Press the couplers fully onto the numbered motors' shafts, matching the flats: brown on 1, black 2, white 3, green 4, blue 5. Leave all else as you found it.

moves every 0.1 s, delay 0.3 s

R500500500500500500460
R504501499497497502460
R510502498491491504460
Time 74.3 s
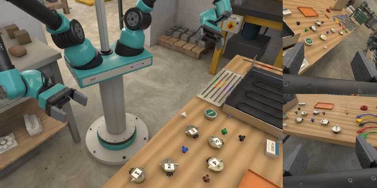C540 R447617370587523457460484410094 L578601460482519403408461509094

R518504496484484508460
R525505494477478511463
R530506493472475512500
R530507493471474512500
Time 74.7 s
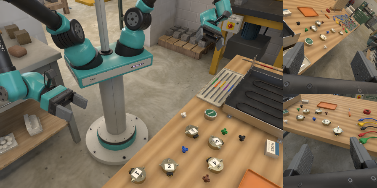C540 R450617370590523463470474409069 L578601460482519403408461509094

R530507493470473511500
R529507493471474510500
R529507492471474510500
R529507492470473509500
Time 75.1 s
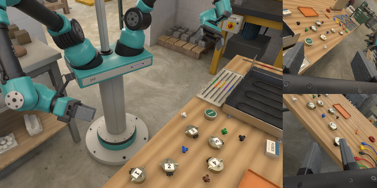C540 R465621366595531492517431430037 L578601460482519403408461509094

R528508492470474508500
R529508492470473508500
R528508492471473508500
R528509491472472507500
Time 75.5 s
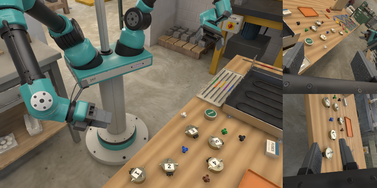C540 R478624363588545512547414481037 L578601460482519403408461509094

R529508490471471507500
R529508490472472507500
R528508490473472507500
R529509490473470507500
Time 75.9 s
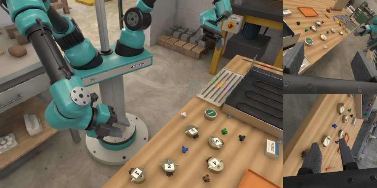C540 R490628359574563524551424541037 L578601460482519403408461509094

R529508489473470507500
R529509488474470507500
R529509488475469507500
R530509488475468508500
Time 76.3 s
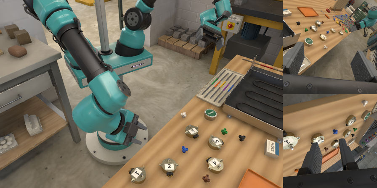C540 R502631355557578525531451582037 L578601460482519403408461509094

R530508487476468509500
R530508486477468510500
R531508486477468511500
R531508486477468511500
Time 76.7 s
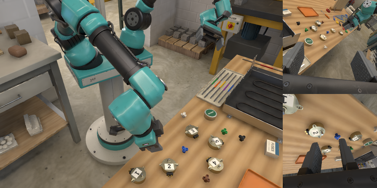C540 R516635348535593513483492598037 L578601460482519403408461509094

R532508486478467512500
R532508485479467513500
R532509485479468514500
R533510484479468515500
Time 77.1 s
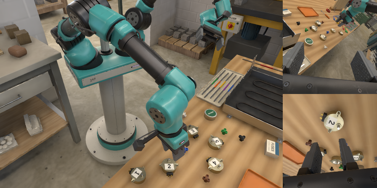C540 R530638342516598493437516576037 L578601460482519403408461509094

R534511484479469516500
R534513484479470517500
R529515486482474515500
R520516491488483510500
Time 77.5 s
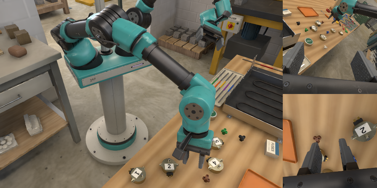C540 R545641335503594467406514531037 L578601460482519403408461509094

R511512494493491506500
R503506497497497502500
hold
hold
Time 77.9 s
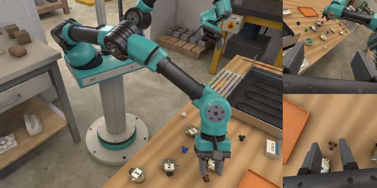C540 R555647331499586449400500501037 L578601460482519403408461509094

hold
hold
R497505498
R494510496500501500500
R495516497
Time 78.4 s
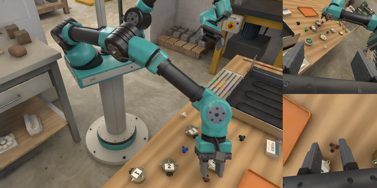C540 R554647331500586449400500501037 L578601460482519403408461509094

R499519499
R500515500
R500508500
hold
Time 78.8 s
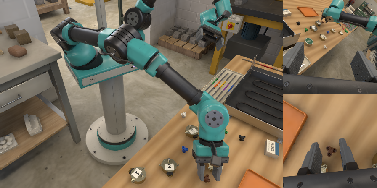C540 R553653330499586449400500501037 L578601460482519403408461509094

R500502500
R500500500500501500464
hold
R500500500
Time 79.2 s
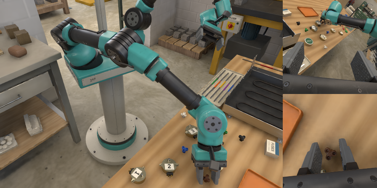C540 R553656330499586449400500501037 L578601460482519403408461509094

hold
hold
hold
hold
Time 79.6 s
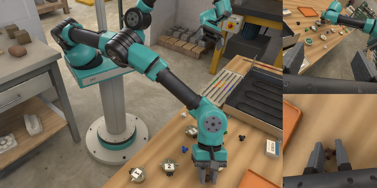C540 R553656330499586449400500502022 L578601460482519403408461509094

hold
R500496500
R500490500499499501500
R498479500497497506500
R496471501494494512500
R493470502490489522500
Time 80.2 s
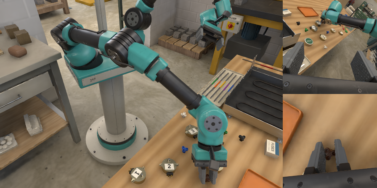C540 R553654330499585448400499502021 L578601460482519403408461509094

R491474502486485531500
R490477502484485536500
R490477502483486536500
R491477503482486536500
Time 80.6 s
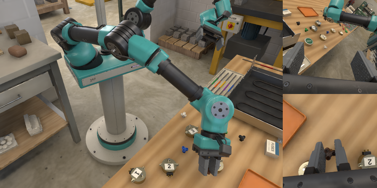C540 R550642330482574435406468489021 L578601460482519403408461509094

R492475503481487536500
R492475503480488535500
R492475503480489534500
R494480503483491526500
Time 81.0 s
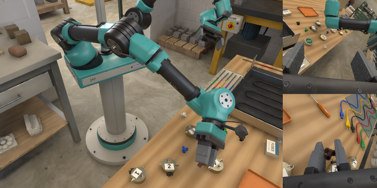C540 R546631332467539414440421488021 L578601460482519403408461509094

R497487502488494517500
R498493501493498509500
hold
hold
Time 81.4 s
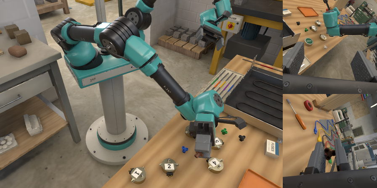C540 R544622333470503405476403504021 L578601460482519403408461509094

hold
hold
R493503499502503493500
R486506499503508484500
R478508499504514475500
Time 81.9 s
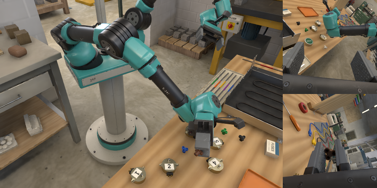C540 R543622333470500405478403506021 L578601460482519403408461509094

R472511500505520468500
R469512500504524465500
R471512501502525465500
R472512501500527466500
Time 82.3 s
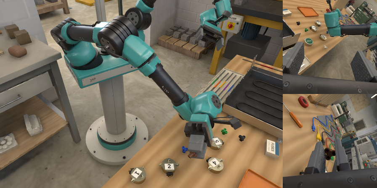C540 R536625333458515411452413507021 L578601460482519403408461509094

R472511501499529468500
R473511501499531469500
R475510501499532471500
R476511502498533473500
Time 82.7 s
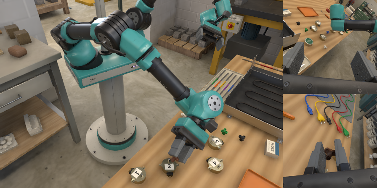C540 R523630333442544431421447532021 L578601460482519403408461509094

R476511502498534474500
R477513501499535476500
R479516501499534478500
R485520502499526484500
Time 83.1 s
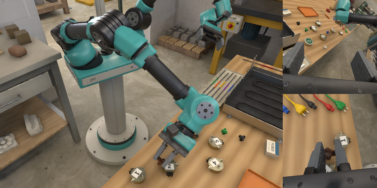C540 R511635333440569459432483571021 L578601460482519403408461509094

R490520501500516491500
R495513500501508496500
hold
R501500500
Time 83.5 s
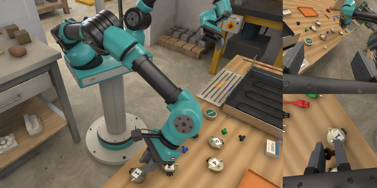C540 R503643334450585483467499594021 L578601460482519403408461509094

hold
R500500500
hold
hold
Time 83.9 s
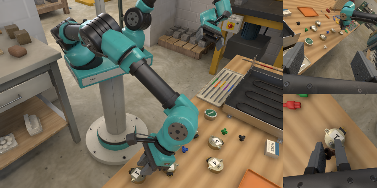C540 R503645334451586486471499596021 L578601460482519403408461509094

R496500499
R492501498
R491503498
R492504499
R495503499
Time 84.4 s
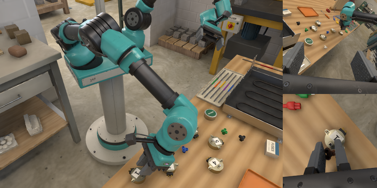C540 R501645333451586486471499596021 L578601460482519403408461509094

R498503499500501500500
R499504500
R499505500
R500506500
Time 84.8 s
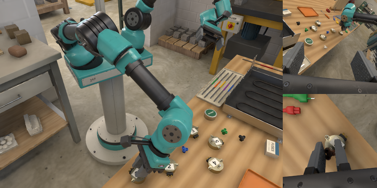C540 R499647333451586486471499596021 L578601460482519403408461509094

R500509500
R499511500
R499511500
R499510500
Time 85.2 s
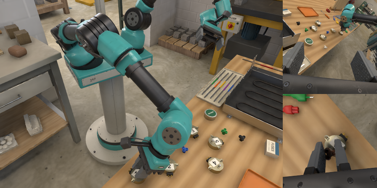C540 R499649333451586486471499596021 L578601460482519403408461509094

hold
R500503500500500500500
R499500500
R499498500
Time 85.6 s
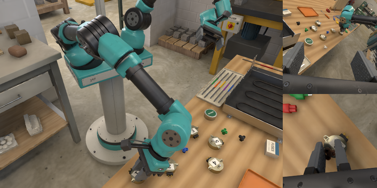C540 R499651333451586486471500596021 L578601460482519403408461509094

R500497500
hold
hold
hold
R500501500
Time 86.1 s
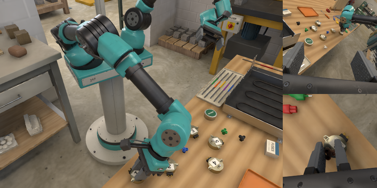C540 R498650333451586486471500596021 L578601460482519403408461509094

R500503500
hold
R500500500500500500515
hold
hold
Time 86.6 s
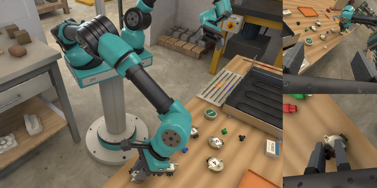C540 R499651333451586486471500596021 L578601460482519403408461509094

hold
hold
hold
R500496500
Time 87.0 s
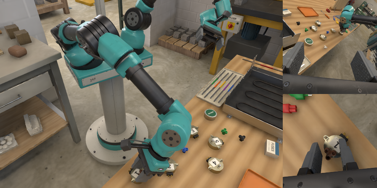C540 R499651333451586486471500596036 L578601460482519403408461509094

R501491500500499500500
R509485503500495500500
R519483507501490499500
R536487514502482499500
R551494519502474499500
R558500521501471499500
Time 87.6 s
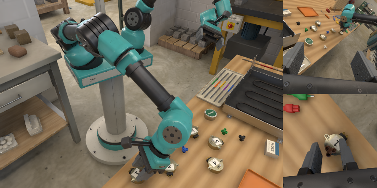C540 R501646334452586483466499594036 L578601460482519403408461509094

R558501522501471499500
R560501522500471499500
R558501521499472499500
R559501522499472500500
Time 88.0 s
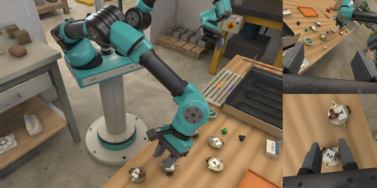C540 R523644342462587469433498574036 L578601460482519403408461509094

R560501523498472500500
R560501523497473499500
R559500521497473499500
R559501522496473499500
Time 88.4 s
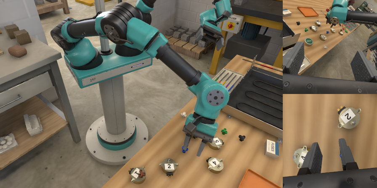C540 R550644352479587455408498539036 L578601460482519403408461509094

R559502523494474499500
R559504522493475498500
R557507521493477498500
R541511515494483498500
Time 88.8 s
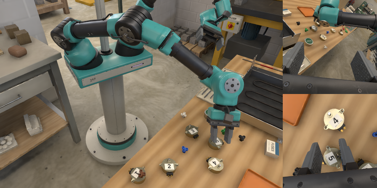C540 R576644362500584446400500499036 L578601460482519403408461509094

R525513509496489499500
R511508502498495499500
hold
hold
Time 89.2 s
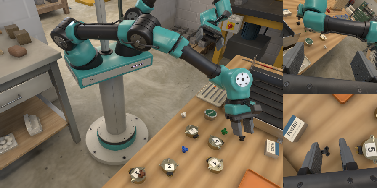C540 R597648370519578441405500470036 L578601460482519403408461509094

hold
R500504499500501500500
R501509499
R501513500500501500500
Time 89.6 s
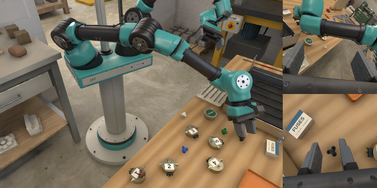C540 R599649371521578441406500467036 L578601460482519403408461509094

R500514500500501499500
R500510499
R500507499
hold
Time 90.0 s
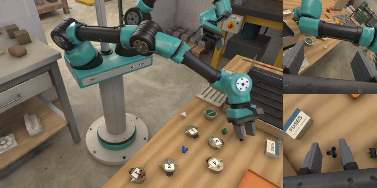C540 R599653371520578440405500468036 L578601460482519403408461509094

hold
R500500500500500500464
hold
hold
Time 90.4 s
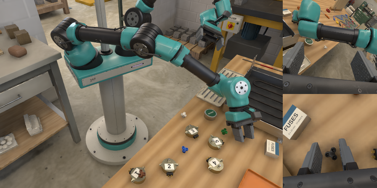C540 R599656370520578440405500469036 L578601460482519403408461509094

hold
hold
hold
hold
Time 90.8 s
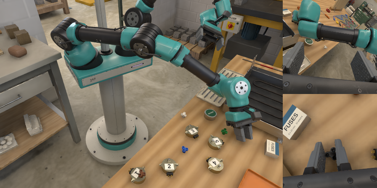C540 R599656370520578440405500469021 L578601460482519403408461509094

hold
R500496500
R499489500499500501500
R496477499496499505500
R491468498491497511500
R483466497482495519500
R477468496474493526500
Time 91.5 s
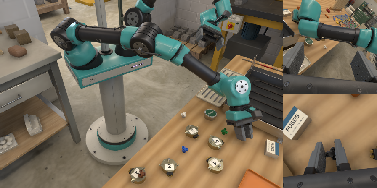C540 R598652370519577439405498468021 L578601460482519403408461509094

R474468495470492528500
R474468494469492527500
R475467495468492525500
R476467496467492523500
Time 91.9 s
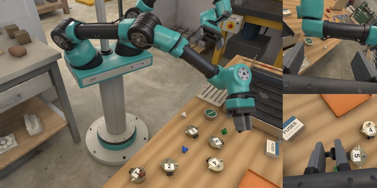C540 R590638369504558419415459467021 L578601460482519403408461509094

R480473497473493517500
R487482498481495510500
R493491498490497505500
hold
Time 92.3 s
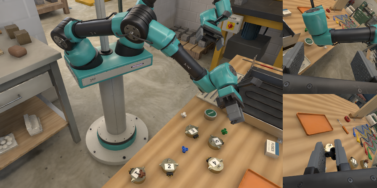C540 R580623367501515401440421487021 L578601460482519403408461509094

R500500500
hold
R498501500501500499500
R490502498505502495500
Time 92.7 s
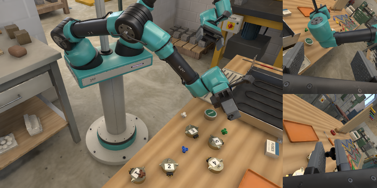C540 R577620367504503400445416496021 L578601460482519403408461509094

R479503496510504490500
R465505494517508482500
R454508493522513475500
R450510494523518472500
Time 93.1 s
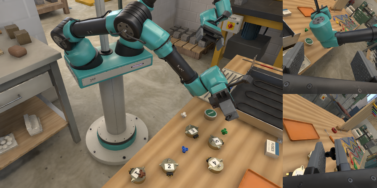C540 R572621366502510401439422491021 L578601460482519403408461509094

R451512495521520471500
R453514495519523472500
R454518495518525474500
R455525496516526475500
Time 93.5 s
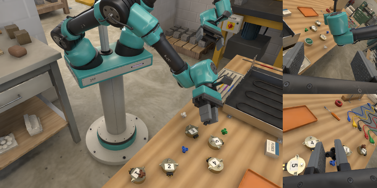C540 R552625363490543410410457489021 L578601460482519403408461509094

R458533497515527476500
R466544497513524482500
R476550498510518490500
R487543500506511496500
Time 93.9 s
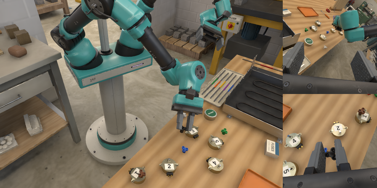C540 R532636361481569430402494521021 L578601460482519403408461509094

R495529500503504499500
R499516500501501500500
R499507500
R500501500
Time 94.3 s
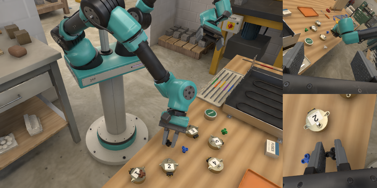C540 R525654361476578442408500538021 L578601460482519403408461509094

R500500500500500500515
hold
hold
hold
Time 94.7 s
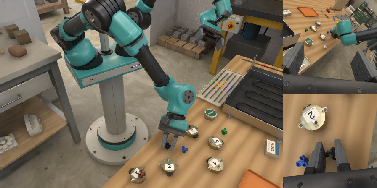C540 R525656361476578442408500539025 L578601460482519403408461509094

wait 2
R500495500
R500489500500498500500
R501484500501488500500
R502483499502477500500
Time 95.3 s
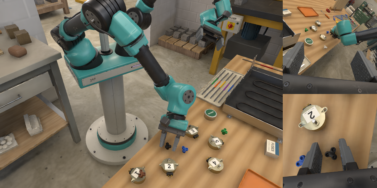C540 R525656361476578442408500539036 L578601460482519403408461509094

R502489498503467500500
R503498500504459499500
R503502501504456499500
R502502502503457500500
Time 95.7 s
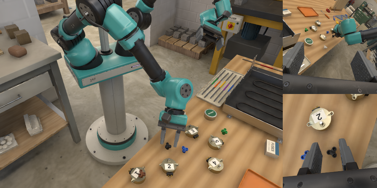C540 R526649360490579439401499515036 L578601460482519403408461509094

R501502502502465500500
R500501502501474500500
R500501501501486500500
hold
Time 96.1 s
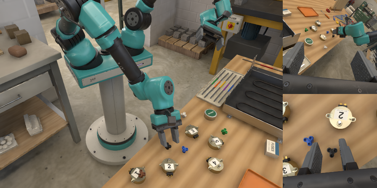C540 R527649361523581446408499460036 L578601460482519403408461509094

R501500500
hold
R500501500
R500504499
